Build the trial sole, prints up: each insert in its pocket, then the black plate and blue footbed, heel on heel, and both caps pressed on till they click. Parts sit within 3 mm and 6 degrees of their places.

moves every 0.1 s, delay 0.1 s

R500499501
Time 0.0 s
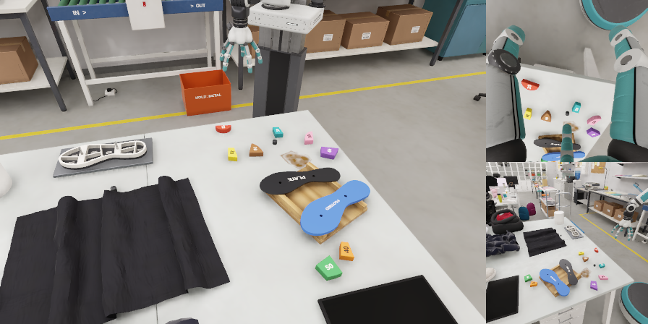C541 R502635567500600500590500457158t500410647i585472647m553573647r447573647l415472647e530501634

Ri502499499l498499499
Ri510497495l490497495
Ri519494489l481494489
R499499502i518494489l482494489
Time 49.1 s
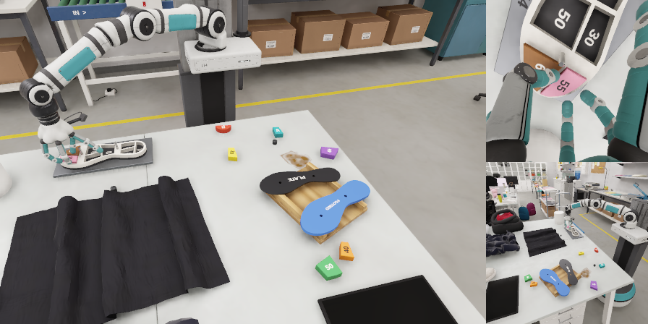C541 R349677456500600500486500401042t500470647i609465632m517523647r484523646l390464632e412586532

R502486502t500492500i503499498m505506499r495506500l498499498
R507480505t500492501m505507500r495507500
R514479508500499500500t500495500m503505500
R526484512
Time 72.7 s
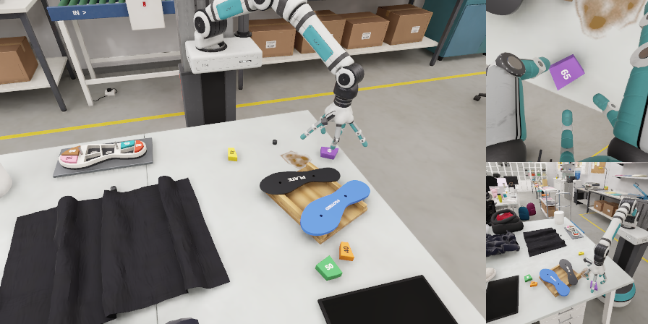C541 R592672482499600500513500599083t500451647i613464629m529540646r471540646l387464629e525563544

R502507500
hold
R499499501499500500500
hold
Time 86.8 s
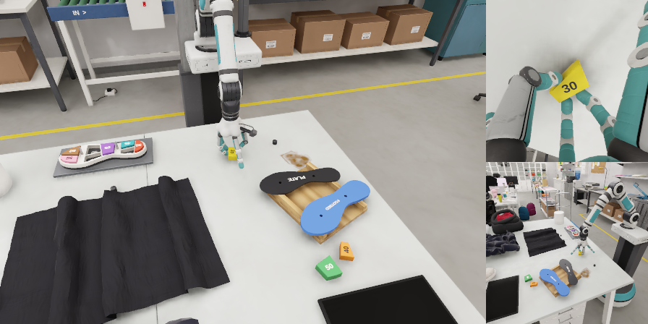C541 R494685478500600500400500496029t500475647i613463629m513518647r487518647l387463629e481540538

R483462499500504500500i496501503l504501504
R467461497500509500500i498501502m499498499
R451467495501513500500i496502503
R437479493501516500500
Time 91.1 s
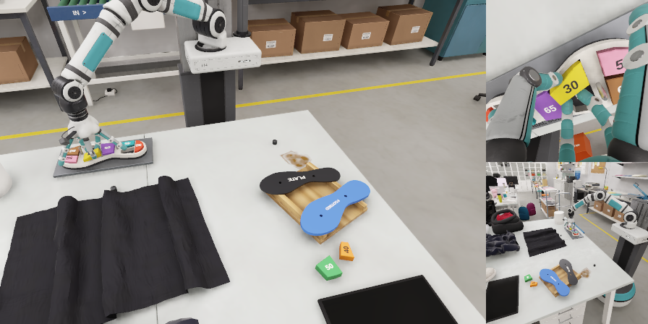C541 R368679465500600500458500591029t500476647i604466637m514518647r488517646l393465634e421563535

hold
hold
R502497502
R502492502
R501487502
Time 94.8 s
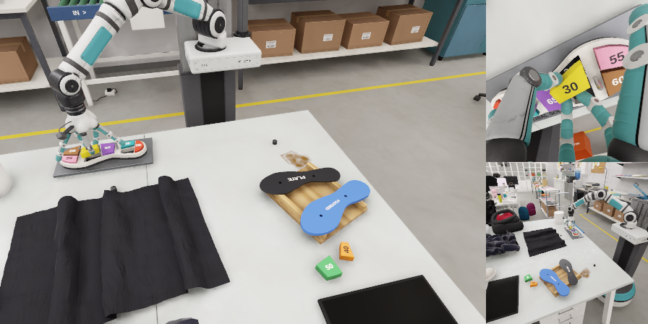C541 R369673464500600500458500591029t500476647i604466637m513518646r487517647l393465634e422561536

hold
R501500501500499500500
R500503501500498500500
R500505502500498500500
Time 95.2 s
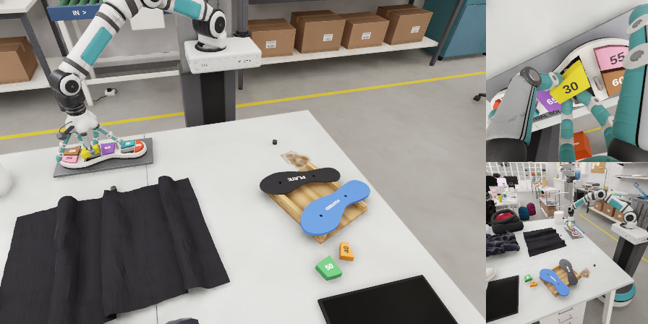C541 R369673464500600500457500590029t500476647i604466637m513519647r487517647l393465634e422561536

R500507502
R500506501499499500500
R500504501
R500503501
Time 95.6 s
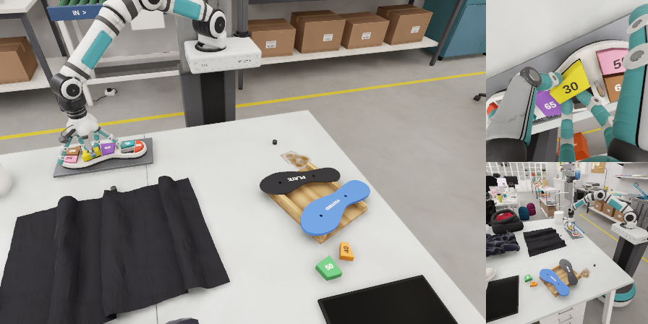C541 R368677464500600500455500589029t500476647i604466637m513519647r487517647l393465634e421562535

R501503501
R501503501
R501504501
R501504501
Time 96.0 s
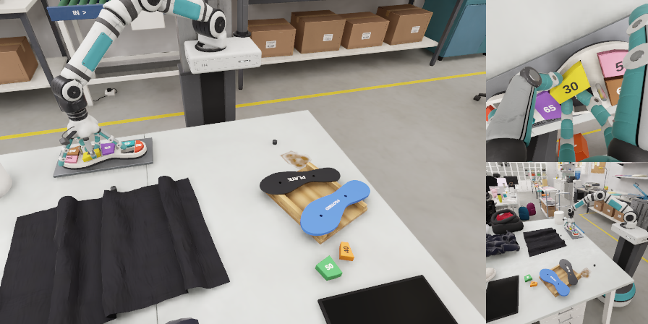C541 R368679464500600500455500589029t500476647i604466637m513519647r487517647l393465634e421563535

R501502501
hold
hold
R500499501500499500500t500503499m500497499r500499500
Rt500501500m500499500
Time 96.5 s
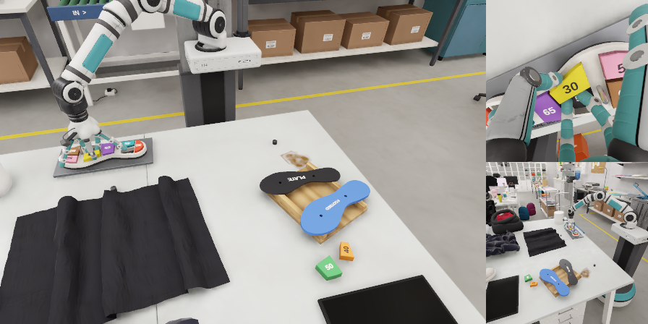C541 R368680464500600500455500589029t500476647i604466637m513518647r487517647l393465634e421564534

Rt500499500m500501500r500501500
Rm501501500
Rt500499500m501501500r499501500
Rm502501500r499501500
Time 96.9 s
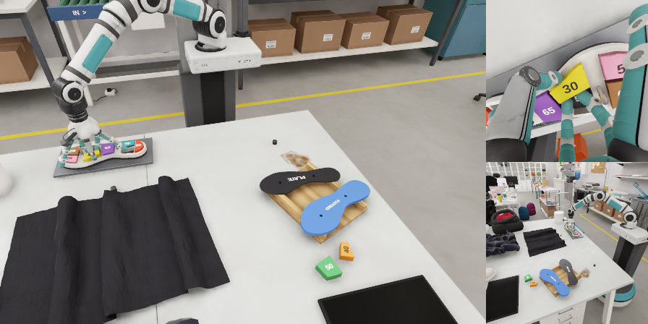C541 R368680464500600500454500589031t500475647i604466637m513519647r487518647l393465634e420564534

R501496502t500496499m503504500r497503500
R501491502t500494499i503499497m506507500r495506500l498499498
R501483501t500493500i506498495m505507500r495507500l496499497
R501477501t500496500i507498494m503504500l496499496
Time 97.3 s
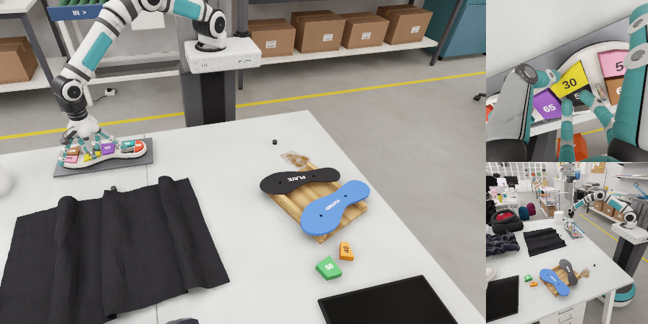C541 R368677464500600500454500589041t500470647i605466636m517523647r484522647l393465634e421563535

R500475501i506498495
R500476501i504499497l497499497
R501482501i503499498
R501488501
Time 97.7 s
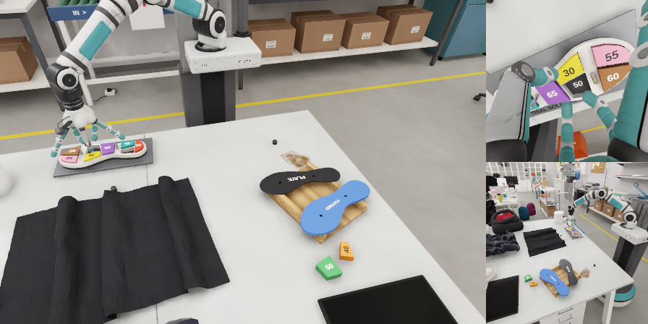C541 R368667464500600500454500589048t500468647i612464630m519526647r481526647l389464630e422558537

hold
Rl499500499
hold
hold
B502500500
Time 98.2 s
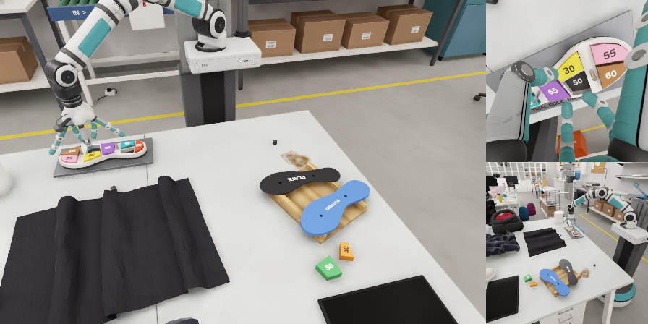C541 R368666464500600500454500589048t500468647i613463629m519526647r481526647l387464629e423557538

B507499500
B514498500
B522497500
B529496500
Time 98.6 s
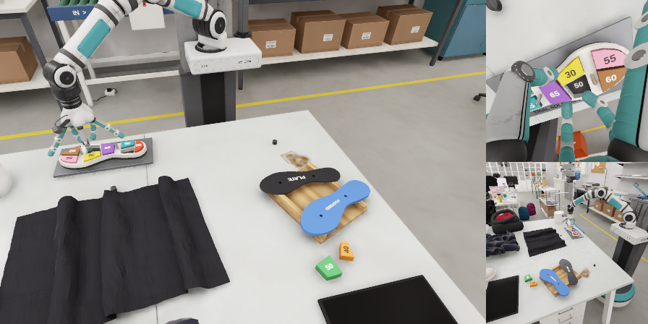C541 R369666461500600500454500589048t500468647i613463629m519526647r481526647l387464629e423557535

R501499499 B536495500
B541495500
B545495501
B548494501
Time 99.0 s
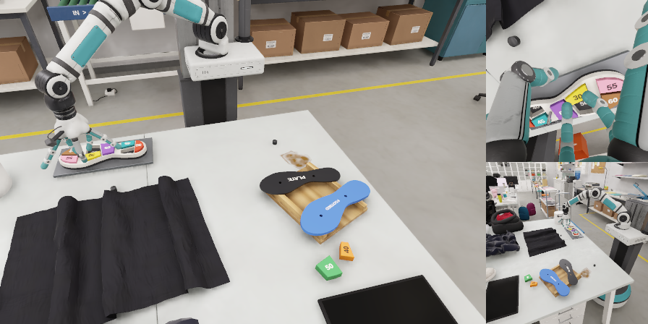C541 R371666444500600500454500589048t500468647i613463629m519526647r481526647l387464629e425557520

B550493500
B551493500
B551493500
B550494500
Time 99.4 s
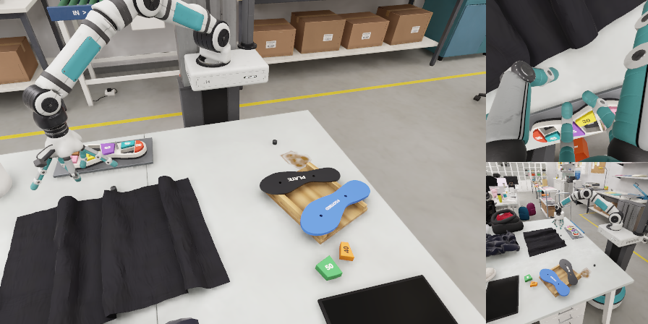C541 R375666421500600500454500589048t500468647i613463629m519526647r481526647l387464629e429557498

B548494500
B545494501
B540495501
B535496500
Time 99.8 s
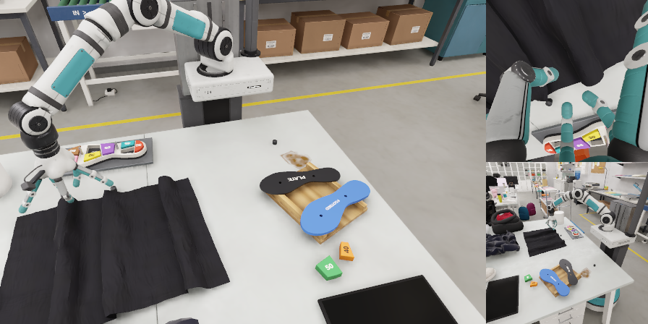C541 R378666401500600500454500589048t500468647i613463629m519526647r481526647l387464629e432557477

B528496500
B522497500
B514498500
B507499500
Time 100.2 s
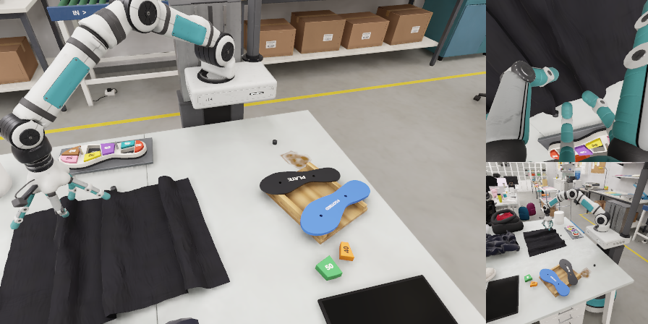C541 R380666389500600500454500589048t500468647i613463629m519526647r481526647l387464629e434557464

hold
hold
hold
hold
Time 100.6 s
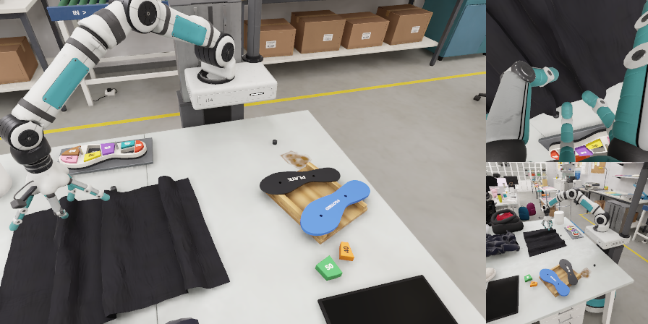C541 R380665389500600500454500589048t500468647i613463629m519526647r481526647l387464629e435557462

hold
hold
hold
R509499501500499500500t500498500m501502500r499502500
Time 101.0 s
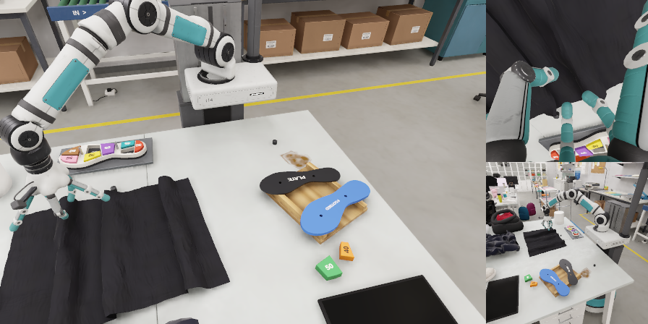C541 R380666388500600500454500589048t500468647i613463629m519526647r481526647l387464629e435557462

R519499499500498500500t500495500m504505500r497505500
R536498498500496500500t500493500m505506500r495506500
R550499497500494500500
R562498495500492500500
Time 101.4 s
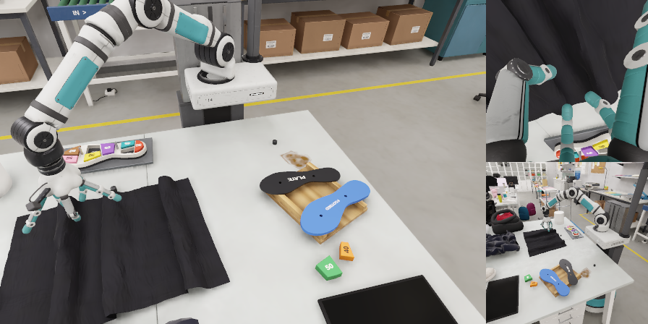C541 R392666387500600500450500587059t500462647i613463629m522531647r478530647l387464629e439554462

R569499495500492500500
R571499495500492500500
R571499495500491500500
R571498494500491499500
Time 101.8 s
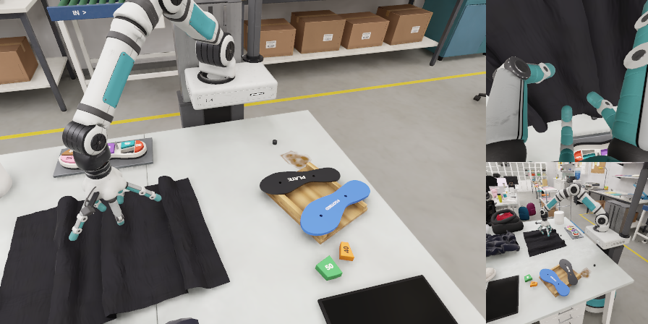C541 R421666385499600500440500580063t500460647i613463629m524532647r476532647l387464629e452545462

R571498494500491499500
R571499495500492499500
R571499495500492499500
R571499494500491499500
